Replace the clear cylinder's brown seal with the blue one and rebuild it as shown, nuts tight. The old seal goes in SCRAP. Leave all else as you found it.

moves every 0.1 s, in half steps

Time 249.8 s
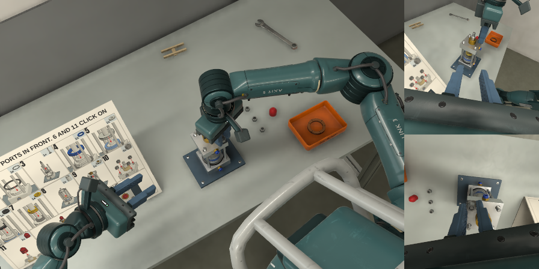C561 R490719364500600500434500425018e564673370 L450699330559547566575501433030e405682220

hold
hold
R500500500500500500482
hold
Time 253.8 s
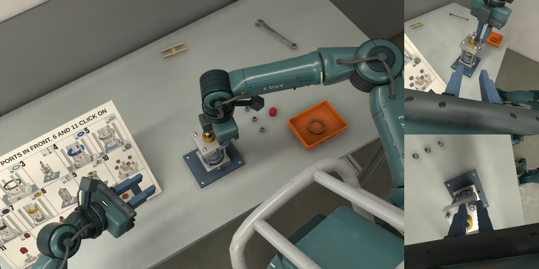C561 R490720364500600500533500406018e565659367 L450699330559547566575501433030e405682220

R499486498500490500500
R500476500500476500500
R500480500500442500500
R500492500502408499500
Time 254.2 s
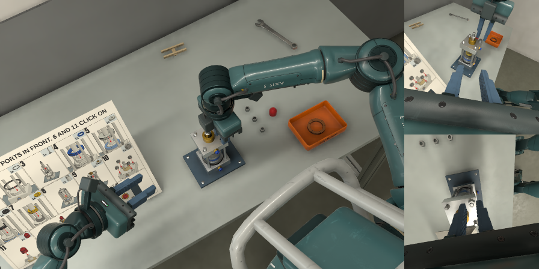C561 R490716364500600500559500419018e565658367 L450699330559547566575501433030e405682220

R500500500502388499500
R500500500500386500500
R500500500500386500500
R500500500500386500500
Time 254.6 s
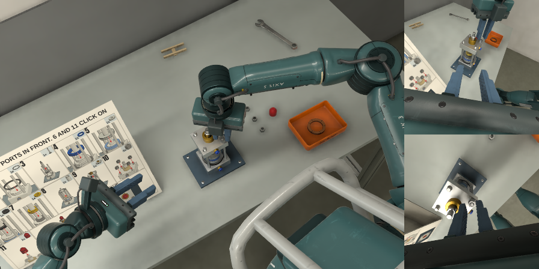C561 R490716364500600500599500488018e565662368 L450699330559547566575501433030e405682220

R500502500502384499500
R501500502503386501500
R500500500501386502500e501506502
R500500500500386500500
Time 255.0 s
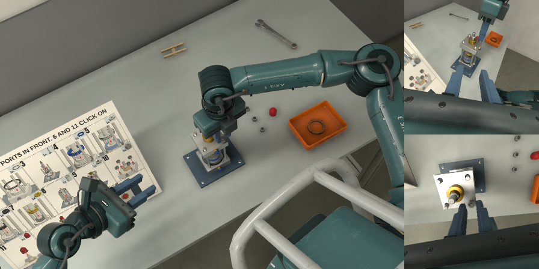C561 R490716364500600500577500564018e565664369 L450699330559547566575501433030e405682220

R500500500502386499500
R500500500502384499500
R500500500500384500500
R500500500500384500500
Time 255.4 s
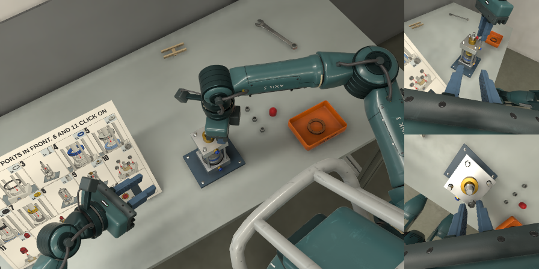C561 R490716364500600500515500599018e565667369 L450699330559547566575501433030e405682220

R500502500502386499500
R500500500502386499500
R500500500500386500500
R500500500500386500500
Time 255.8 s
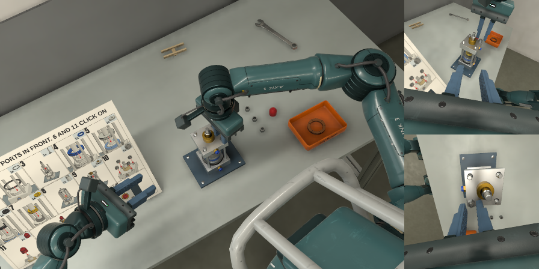C561 R490716364500600500430500572018e564669370 L450699330559547566575501433030e405682220

R500500500500386500500
R500500500500384500500
R500500500500384500500e500502500
R500500500502384499500
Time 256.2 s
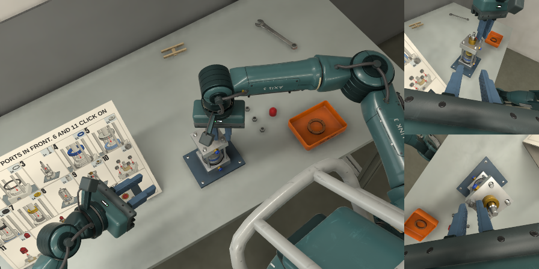C561 R490716364500600499400500497018e564671370 L450699330559547566575500433030e405682220

R500500500503386501500
R500502500500390500500
R500514500500408500500
R500524500500430500500
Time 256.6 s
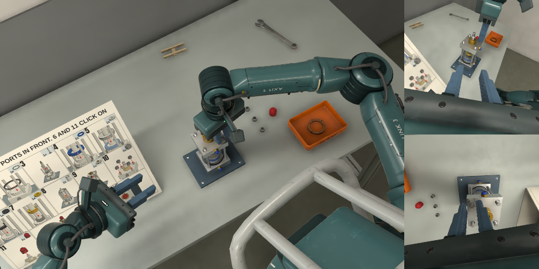C561 R490718364500600500427500432018e564673370 L450699330559547566575501433030e405682220

R500520500500460500500
hold
hold
hold
R500500500500500500482
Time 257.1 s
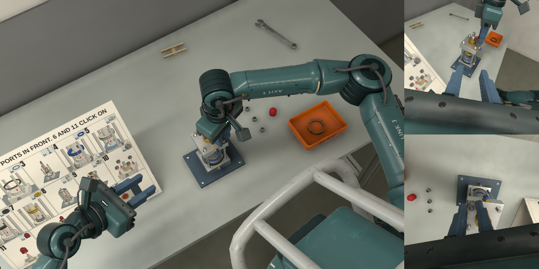C561 R490719364500600499435500424018e564674370 L450699330559547566575501433030e405682220

hold
hold
hold
R500500500500528500500
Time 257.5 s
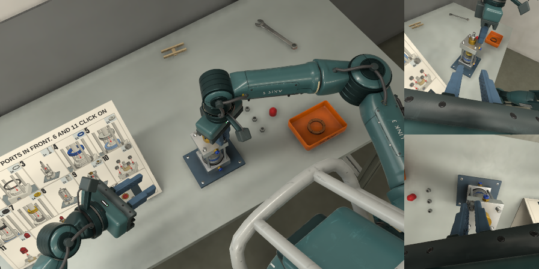C561 R490719364500600499435500424012e564674370 L450699330559547566575501433030e405682220

R500500500500574500500
R500500500500608500500
R500500500500620500500
R500500500498622501500
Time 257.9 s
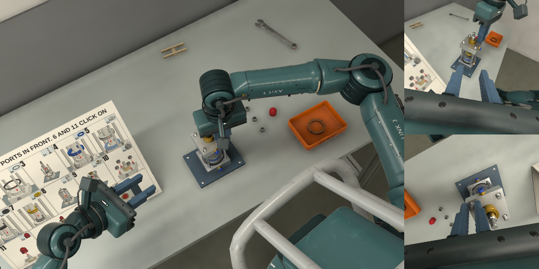C561 R490719364500600500402500480012e564673370 L450699330559547566575501433030e405682220

R500500500498622501500e502488499
R500500500498622501500
R500500500500620500500
R500500500498620501500
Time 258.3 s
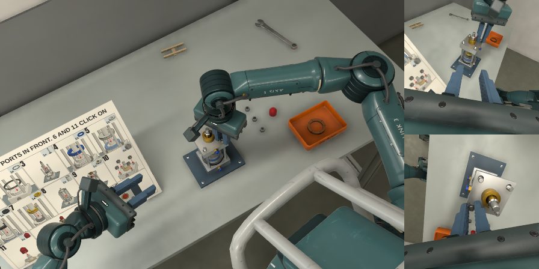C561 R490720364500600500415500553012e565671370 L450699330559547566575501433030e405682220

R498500501498622501500
R498500501500622500500
R498500501500622500500
R498500501500622500500e501486497
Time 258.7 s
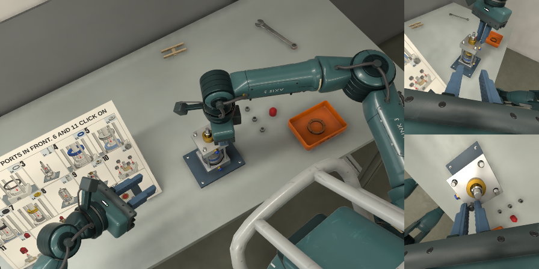C561 R491720364500600500486500599012e565670370 L450699330559547566575501433030e405682220

R498500501500622500500
R498500501500622500500
R498500501500620500500
R498500501498622501500
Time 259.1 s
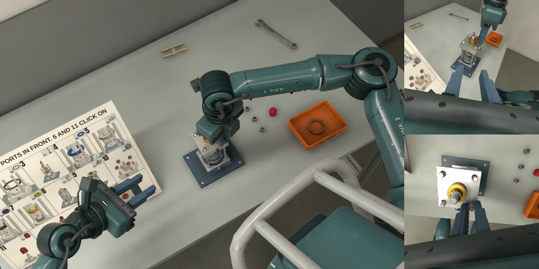C561 R490720364500600500574500567012e565668370 L450699330559547566575501433030e405682220

R499500503498622501500
R499500503500622500500
R499500503500622500500e499482496
R499500503500622500500
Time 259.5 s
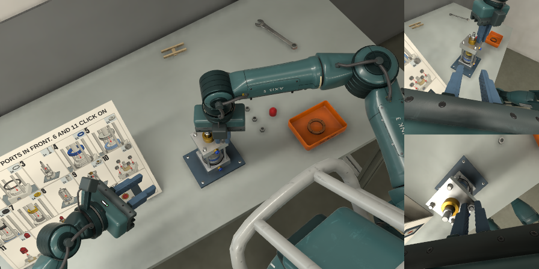C561 R490720364500600500599500485012e565665369 L450699330559547566575501433030e405682220

R499500503500620500500
R501500502500620500500
R501500502500622500500
R501500502500596500500
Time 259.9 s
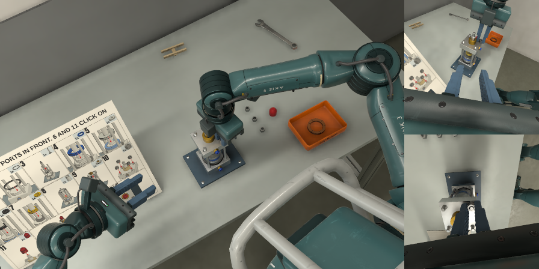C561 R490720364500600500562500421012e565662368 L450699330559547566575501433030e405682220

R501500502500548500500
R501500502500514500500
hold
hold
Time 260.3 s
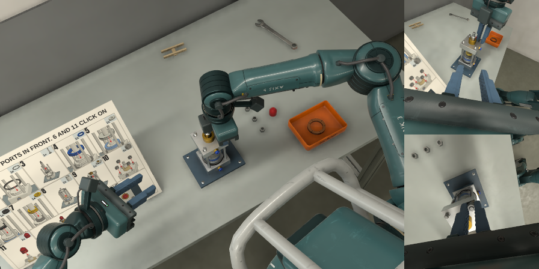C561 R490720364500600500533500406012e565662368 L450699330559547566575501433030e405682220

R501500502500500500514
R501500502500500500506
hold
hold
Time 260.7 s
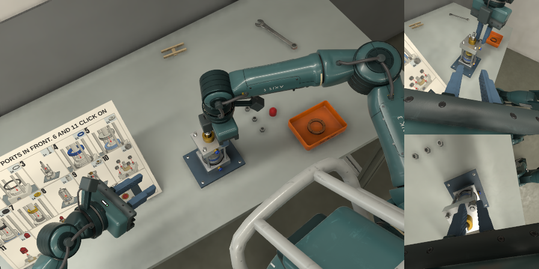C561 R490720364500600500533500406019e565662368 L450699330559547566575501433030e405682220

hold
hold
R499492498500494500500
R499478498500486500500
R500474500500458500500
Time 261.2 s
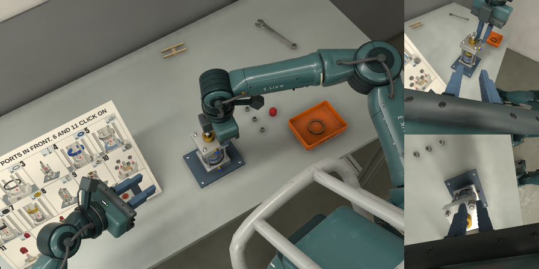C561 R490718364500600500537500407018e565661368 L450699330559547566575501433030e405682220

R500486500500418500500
R500498500502390499500
R500502500502380499500
R500500500502378499500
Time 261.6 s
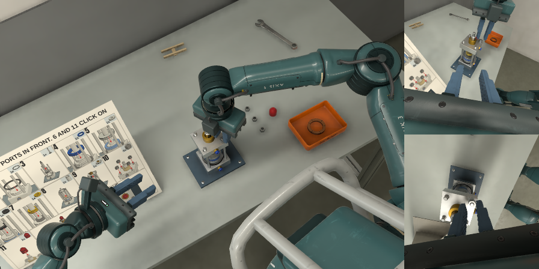C561 R490716364500600500588500452018e565663368 L450699330559547566575501433030e405682220

R500500500500378500500
R500500500500378500500
R500500500500378500500e501508502
R500500500502378499500
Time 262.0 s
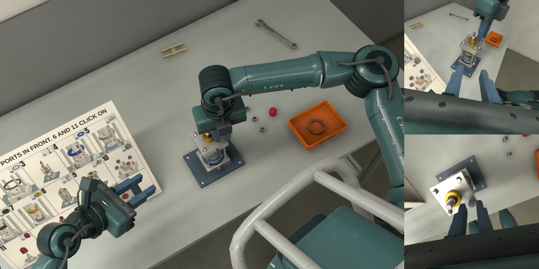C561 R490716364500600500593500537018e565666369 L450699330559547566575501433030e405682220

R500500500502378499500
R500500500500378500500
R500500500500378500500
R500508500501376502500
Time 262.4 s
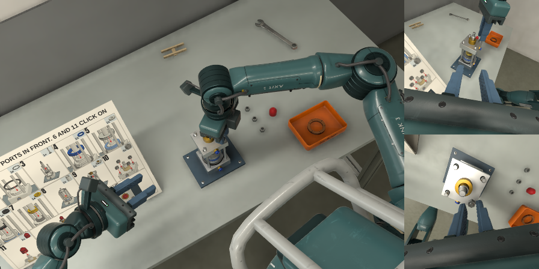C561 R490716364500600500542500591018e565668370 L450699330559547566575501433030e405682220

R500522500503378501500
R500526500502406499500
R500516500500452500500
hold
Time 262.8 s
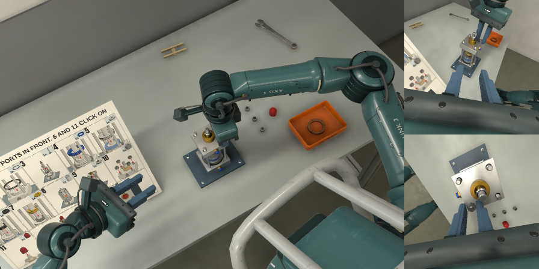C561 R490720364500600500467500595018e565672370 L450699330559547566575500433030e405682220

hold
hold
R500500500500500500482
hold
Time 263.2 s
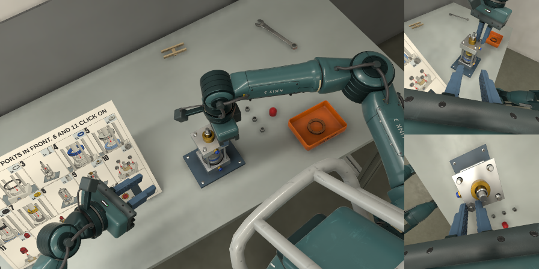C561 R490720364500600500467500594013e565672370 L450699330559547566575501433030e405682220

hold
hold
R500500500500524500500
R500500500500564500500
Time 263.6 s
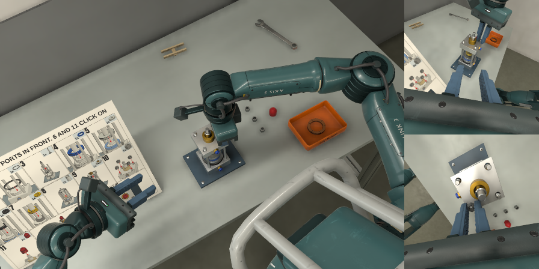C561 R490720364500600500472500596012e565672370 L450699330559547566575501433030e405682220

R500500500500596500500e499486498
R500500500498606501500
R500500500498608501500
R500500500498608501500
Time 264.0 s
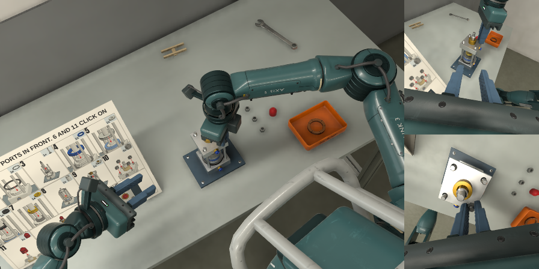C561 R490720364499600500543500590012e565670370 L450699330559547566575501433030e405682220

R500500500499606498500
R500500500497606499500
R500500500498606501500
R500500500500608500500
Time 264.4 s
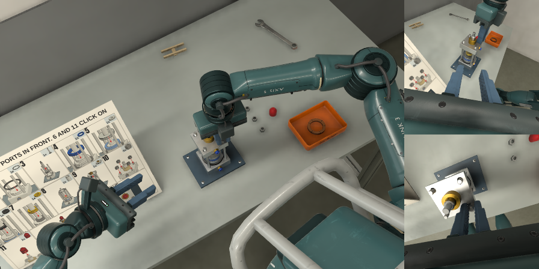C561 R490720364500600500596500526012e565668370 L450699330559547566575501433030e405682220

R500500500500608500500
R500500500500606500500e499484496
R500500500498608501500
R500500500498608501500
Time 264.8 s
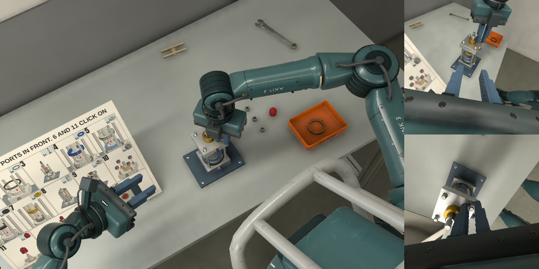C561 R490720364500600500587500452012e565666369 L450699330559547566575500433030e405682220

R500498500498596501500
R500498500500574500500
R500498500500554500500
R500498500500540500500
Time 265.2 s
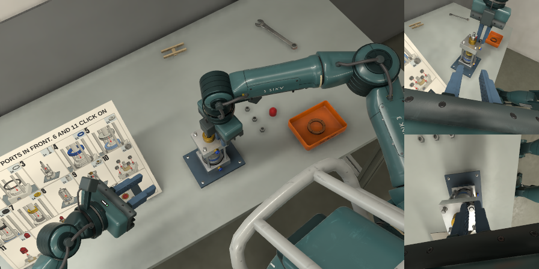C561 R490720364500600500554500416012e565664369 L450699330559547566575501433030e405682220

R500498500500530500500
R500498500500524500500
R500498500500518500500
R500498500500512500500
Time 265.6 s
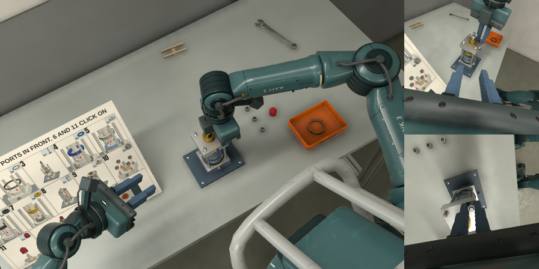C561 R490720364500600500540500408012e565663369 L450699330559547566575501433030e405682220

hold
hold
R500498500500502500500
hold
R500498500500502500514
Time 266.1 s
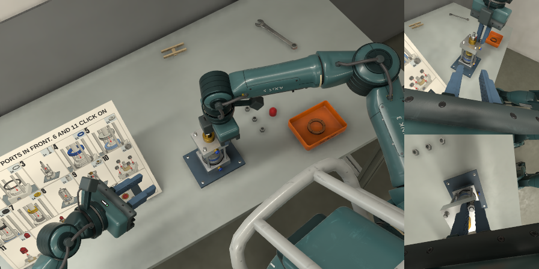C561 R490720364500600500539500408012e565663369 L450699330559547566575501433030e405682220

R500498500500500500506
hold
hold
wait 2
R500486500
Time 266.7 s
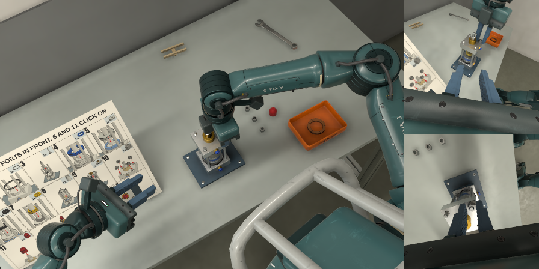C561 R490720364500600500539500408018e565663369 L450699330559547566575501433030e405682220

R503474503500494500500
R512482513500462500500
R527504525500428500500
R535526531500406500500
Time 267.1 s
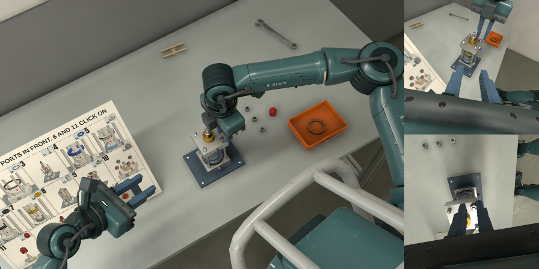C561 R493717367500600500561500421018e568663369 L450699330559547566575501433030e405682220

R538536532500398500500
R535542531502396499500
R536544533502394499500
R533544531502394499500e533524506
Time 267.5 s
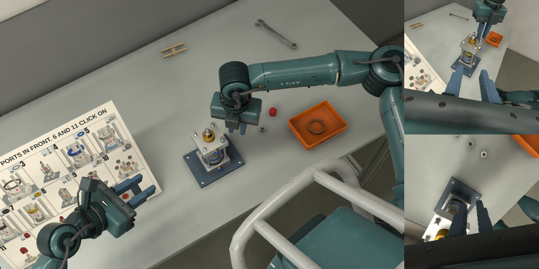C561 R500724372500600500596500473018e575670371 L450699330559547566575501433030e405682220

R533542531500396500500e531522505
R535544531500394500500e535522504
R535544531500396500500
R532544530503394501500
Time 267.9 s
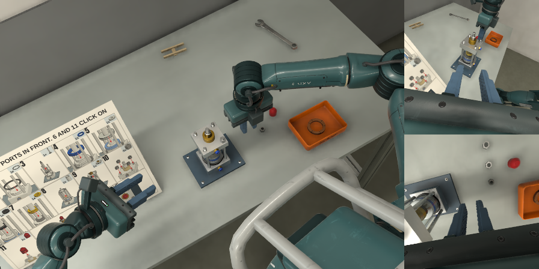C561 R508735380500600500584500554018e582675372 L450699330559547566575501433030e405682220

R532544530503394501500
R532546530502394499500
R532544530502400499500
R527536525502414499500
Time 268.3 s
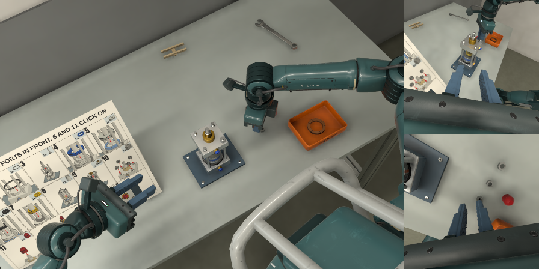C561 R514744386500600500525500597018e588680372 L450699330559547566575500433030e405682220

R521528519500434500500
R511514509500464500500
R503506503500486500500
R500500500
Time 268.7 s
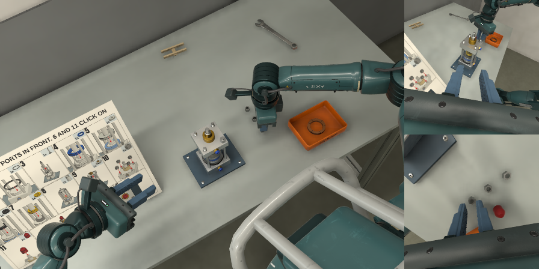C561 R517747388500600500494500600018e590682372 L450699330559547566575501433030e405682220

hold
R500502500
R498514501
R498530501
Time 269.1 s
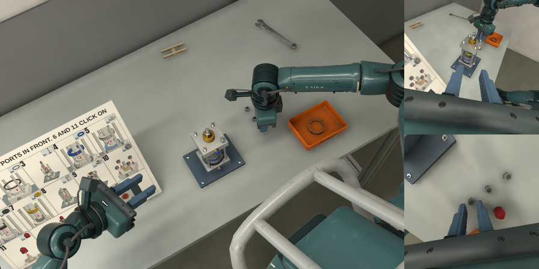C561 R517749388500600500494500600018e590683372 L450699330559547566575501433030e405682220

R498534501
R500528500
R499516498
hold
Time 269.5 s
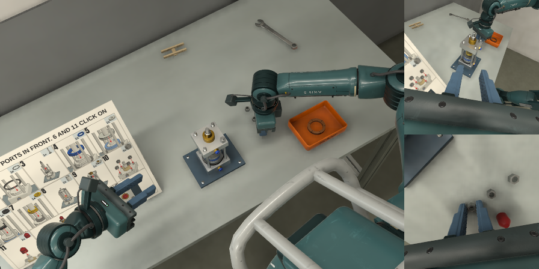C561 R517754388500600500494500600018e589686372 L450699330559547566575501433030e405682220

R500500500
hold
R500500500500500500482
hold
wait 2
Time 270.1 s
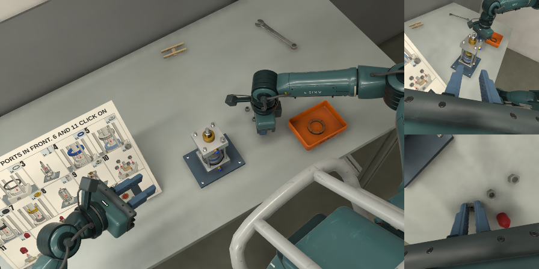C561 R517754388500600500494500600012e589686372 L450699330559547566575501433030e405682220

hold
hold
R500474500
R498446501500494500500
R488428495500464500500e494462500
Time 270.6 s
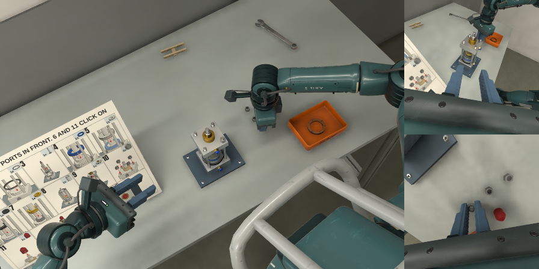C561 R517749388499600500493500600012e589683372 L450699330559547566575501433030e405682220

R475426489499428498500
R463422482501406497500
R453422479502398499500
R448424477500396500500
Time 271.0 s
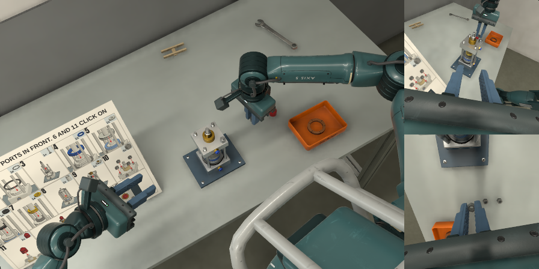C561 R508731384500600500430500572012e584676372 L450699330559547566575501433030e405682220

R444428476500396500500
R442432475500396500500
R439434473502394499500
R436436470502394499500
